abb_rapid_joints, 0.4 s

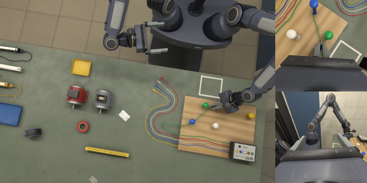R joints 26 9 5 113 47 107 47, 290 -158 1152, -30 95 -7, 95 31 5, 110. L joints 14 33 2 107 20 27 91, 500 195 869, 27 -44 -86, -85 -53 0, 6. Torso joints 496. Base. Camera 674 -182 2056, -14 -4 -99, -21 98 -1
T_ROB_R: MoveAbsJ [26.3,8.8,5.1,112.7,46.8,107.4,47.0], vmax, fine, tool0;
T_ROB_R: g_MoveTo 110.0;
T_ROB_L: MoveAbsJ [13.5,33.1,2.0,106.9,19.6,26.9,90.6], vmax, fine, tool0;
T_ROB_L: g_MoveTo 6.3;
Set_torso [496.0];
Set_base [0.0,0.0,0.0];

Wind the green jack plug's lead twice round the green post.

T_ROB_R: MoveAbsJ [26.3,8.8,5.1,112.6,46.8,107.4,47.1], vmax, fine, tool0;
T_ROB_L: MoveAbsJ [4.8,30.4,0.4,117.6,20.9,17.8,96.6], vmax, fine, tool0;
T_ROB_L: g_MoveTo 0.0;
Set_base [-0.1,0.1,0.0];
